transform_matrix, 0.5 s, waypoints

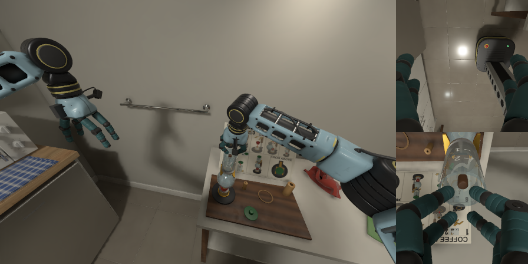R 578 -36 1112, 34 0 -94, 1 100 1, 17, tips 19 -16 131, 19 16 131, -19 14 130, -19 -14 130. L 403 407 1230, 0 0 -100, 0 -100 0, 112, tips 19 66 131, 19 -66 131, -19 -66 131, -19 66 131. Base. Camera 141 19 1474, 81 16 -56, 20 -98 0
right matrix: -0.942 0.010 0.336 0.578 0.012 1.000 0.002 -0.036 -0.336 0.006 -0.942 1.112; gripper: 0.017; thumb: 0.019 -0.016 0.131; index: 0.019 0.016 0.131; middle: -0.019 0.014 0.130; ring: -0.019 -0.014 0.130
left matrix: 1.000 0.000 -0.002 0.403 0.000 -1.000 -0.002 0.407 -0.002 0.002 -1.000 1.230; gripper: 0.112; thumb: 0.019 0.066 0.131; index: 0.019 -0.066 0.131; middle: -0.019 -0.066 0.131; ring: -0.019 0.066 0.131
base: 0.000 0.000 0.000

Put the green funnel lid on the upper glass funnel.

right matrix: -0.941 0.010 0.338 0.563 0.009 1.000 -0.005 -0.054 -0.339 -0.002 -0.941 1.145; gripper: 0.018; thumb: 0.018 -0.017 0.132; index: 0.019 0.017 0.131; middle: -0.019 0.016 0.130; ring: -0.019 -0.016 0.130
left matrix: 1.000 0.000 -0.003 0.403 0.000 -1.000 -0.002 0.407 -0.003 0.002 -1.000 1.230
